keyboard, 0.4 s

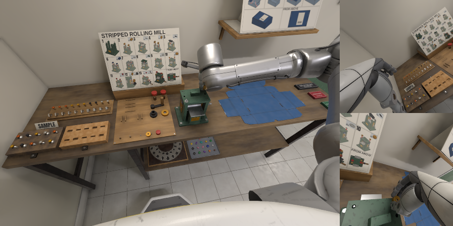R 162 429 509, 0 100 0, 42 0 91, 13, tips 16 36 133, 26 62 134, 6 70 136, -11 47 60. L -569 158 219, 0 100 0, 16 0 -99, 104, tips 9 10 133, 25 -112 135, 6 -113 135, -11 -113 131. Base. Head -9 51. Camera 603, 0 78 62, 100 0 0

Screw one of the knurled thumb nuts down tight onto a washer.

R> d4 f1 s2 q46 z3 thumb 0 -12 4 index 1 4 0 middle 0 11 3 L> d1 r1 s1
